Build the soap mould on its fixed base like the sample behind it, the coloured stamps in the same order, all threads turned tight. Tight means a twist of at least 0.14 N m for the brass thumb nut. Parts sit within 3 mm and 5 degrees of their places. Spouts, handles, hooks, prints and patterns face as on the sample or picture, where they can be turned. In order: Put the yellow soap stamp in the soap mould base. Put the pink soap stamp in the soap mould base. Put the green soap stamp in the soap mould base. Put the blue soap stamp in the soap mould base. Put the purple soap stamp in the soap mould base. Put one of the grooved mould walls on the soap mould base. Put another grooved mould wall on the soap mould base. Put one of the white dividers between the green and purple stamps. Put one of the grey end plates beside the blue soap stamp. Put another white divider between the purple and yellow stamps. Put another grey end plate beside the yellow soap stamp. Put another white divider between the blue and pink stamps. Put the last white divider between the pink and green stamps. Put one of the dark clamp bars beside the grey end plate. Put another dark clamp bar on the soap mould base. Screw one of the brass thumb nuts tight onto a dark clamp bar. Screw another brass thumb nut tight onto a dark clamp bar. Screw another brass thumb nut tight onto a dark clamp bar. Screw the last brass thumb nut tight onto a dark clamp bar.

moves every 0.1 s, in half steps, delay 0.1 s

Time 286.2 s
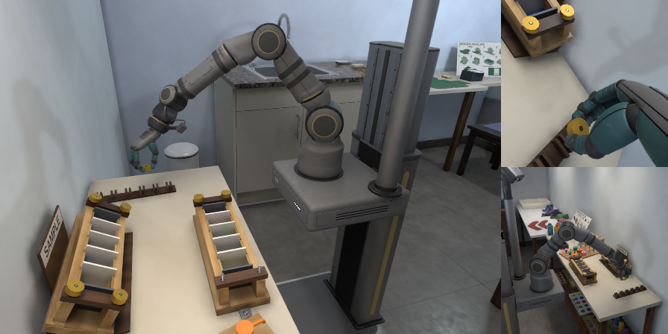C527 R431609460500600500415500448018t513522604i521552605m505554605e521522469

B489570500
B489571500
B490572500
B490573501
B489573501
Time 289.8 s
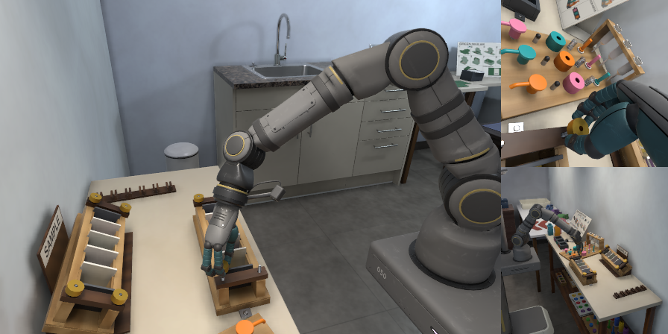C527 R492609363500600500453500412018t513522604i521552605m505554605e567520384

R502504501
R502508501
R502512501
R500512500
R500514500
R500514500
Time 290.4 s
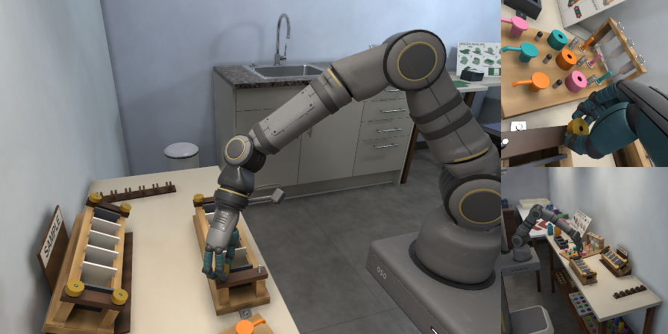C527 R492611363500600500453500412018t513522604i521552605m505554605e567521385

hold
hold
R500502500
hold
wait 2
R499504502
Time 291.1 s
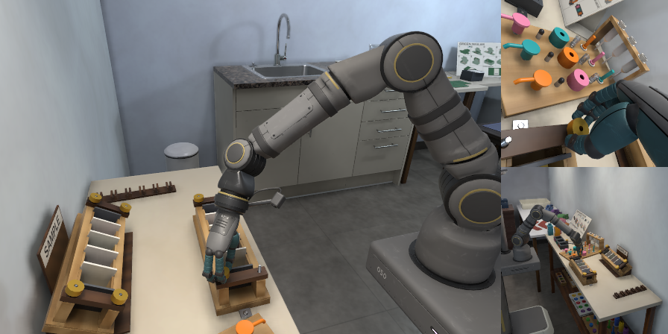C527 R492613363500600500453500412018t513522604i521552605m505554605e566521385

R499508502500506500500
R498508499500544500500
R498504499500588500500
R498500499500618500500
R499502502500626500500
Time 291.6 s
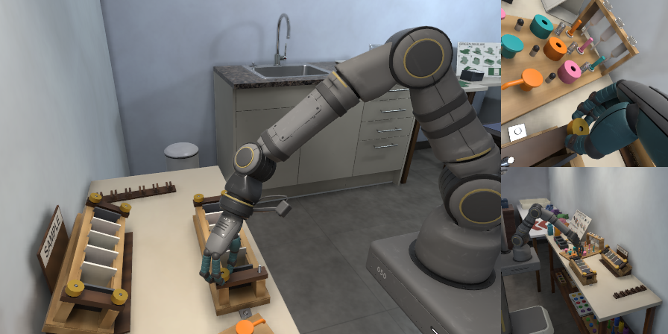C527 R492614363500600500423500436018t513522604i521552605m505554605e571518382

R499502502500610500500
R499502502502588501500
R499502502500568500500
R499502502500558500500
R499502502500556500500e511510398
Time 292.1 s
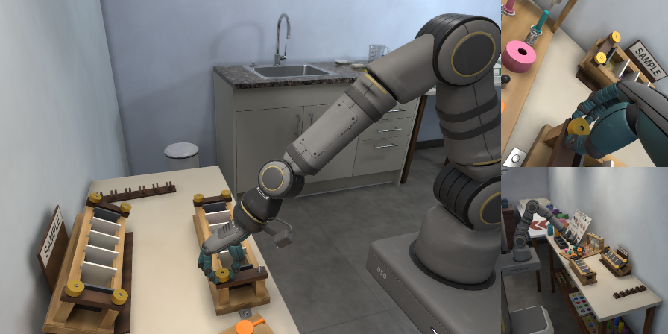C527 R492614363500600499400500495018t512523604i521552605m505555605e576514367

R499504502503562499500
R499502502503570499500e517542355
R499500504503578499500
R499498504502574501500
R499498502504552501500
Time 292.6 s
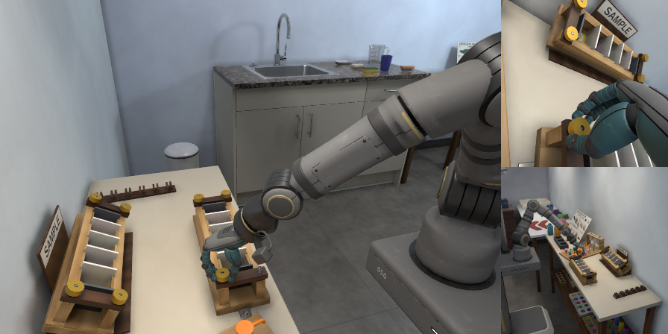C527 R492614363500600499410501543018t513523604i521552605m505555605e579523339

hold
hold
hold
hold
Rt502511497i499494498m500494498
R501498503t500503500i500499500m500499500
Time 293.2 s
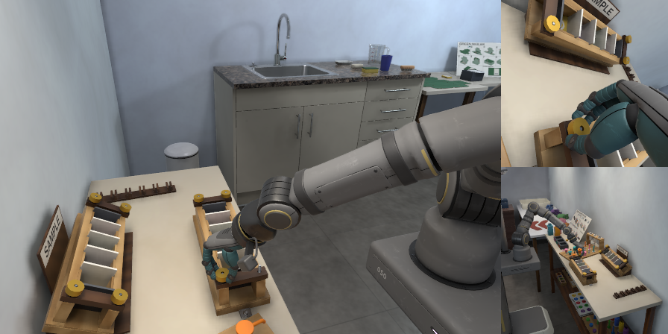C527 R492614363500600500415500553019t513522605i522553606m505556606e580528333

Rt500499500i500501500m500501500
R497498501t500499500i500501500m500501500
R479498499t500498500i499502500m500502500
R460498501t500498500i500502500m500502500
R449498507t500494500i500509500m500507500
R449498518t501497499i499509499
R465500534t500500499i499507500
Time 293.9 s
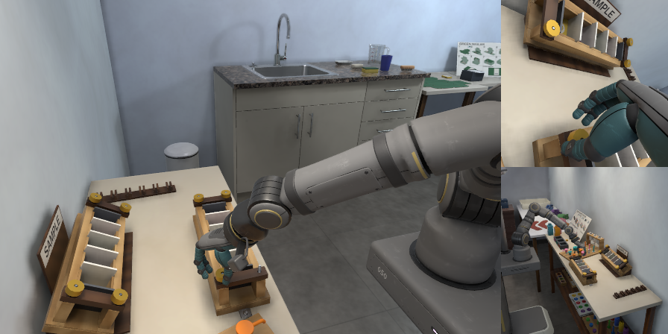C527 R486614363500600500415500553035t513511605i521558606m505560606e575530333

R484500545i499503500
R510500544t496504499m501500499
R529500538t492505499
R544500520t490501500
R546502495t488495501
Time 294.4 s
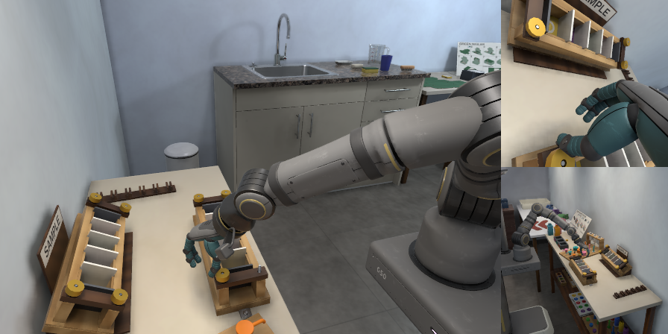C527 R485613371500600500416500554029t518522603i520563605m505563605e574527337

R534502470t492492501
R515502457t496490501
R491502459t500493501
R471502469t503495501
R459500490t504498501
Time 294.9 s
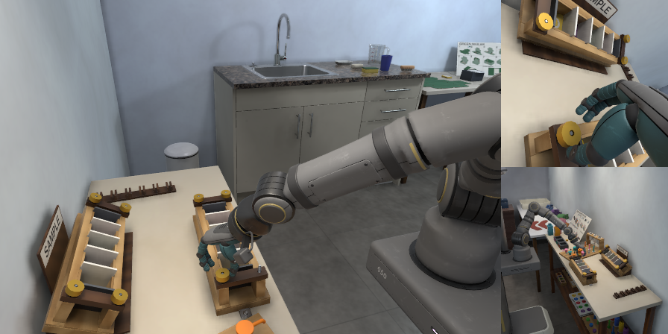C527 R489614365500600500415500553039t506511604i520563605m506563605e578528333

R456500510t506502501
R468500531t505506501
R485500543t503510500
R509500546t499512500
R528500540t494512499
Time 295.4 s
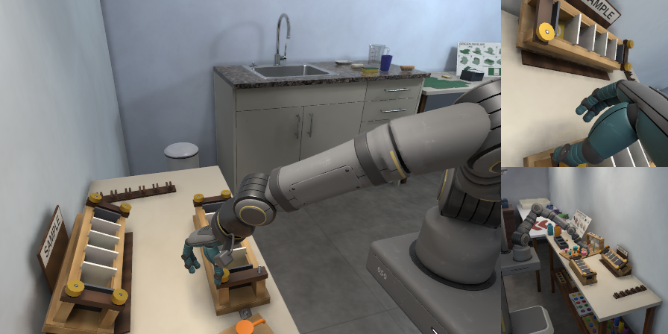C527 R483614367500600500415500553042t521508605i520563605m506563605e573529336

R543502522t490509499
R547502500t487501500
R535502472t490494500
R516502459t494490501
R492502457t498488501
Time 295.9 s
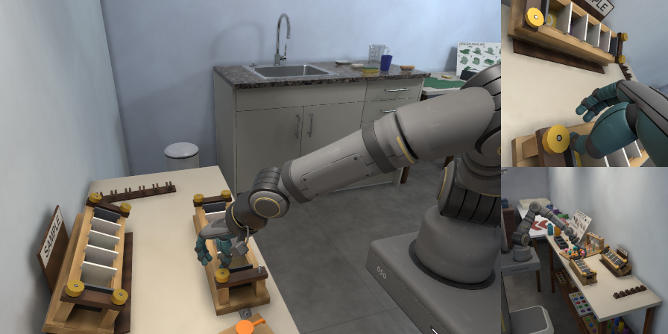C527 R490614369500600500415500553026t508524603i520563605m506563605e578527336

R472502465t504489502
R458502485t508493501
R455502507t511500501
R466500530t510505501
R485500543t506510500
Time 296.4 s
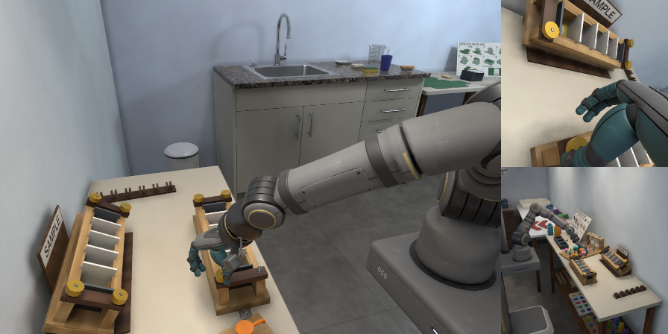C527 R484614364500600500415500553046t512504604i520563605m506563605e574530334

R509500546t501512500
R529500538t496511500
R543502522t491509500
R549500500t488501500
R543488481t489494501
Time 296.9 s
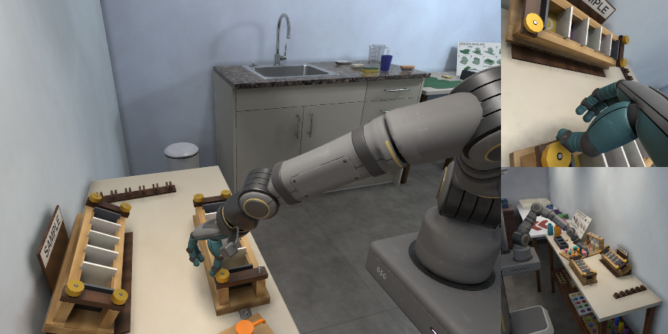C527 R487614371500600500416500554025t520526603i520563605m506563605e575527337

R531474471t491488502
R519472464t495485502
R510482465t499487501
R504502476t503497500
R500518487t504501500
